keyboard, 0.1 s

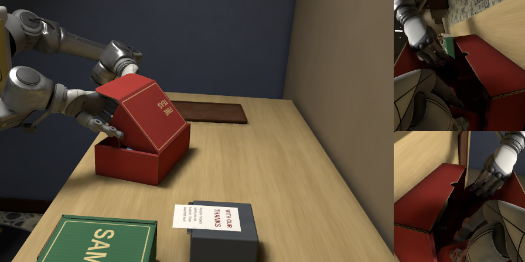R -155 361 931, 82 49 -28, 35 -6 94, 0, tips 18 47 131, 24 59 134, 6 60 133, -11 59 130. L -94 359 1136, 84 49 -25, 26 5 97, 0, tips 18 -47 131, 23 -61 134, 6 -60 134, -12 -58 130. Base. Camera 473, 2 35 94, 100 -6 0

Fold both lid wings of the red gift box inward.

L> thumb 0 0 1
